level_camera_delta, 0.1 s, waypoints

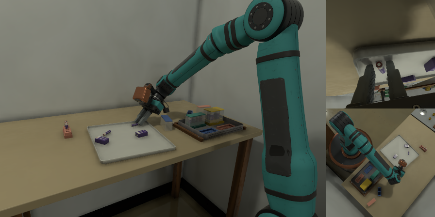R -91 347 907, -53 69 -49, 68 0 -73, 19. Camera 367, 2 29 96, 100 -6 0

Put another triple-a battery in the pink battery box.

R500500499501501499481
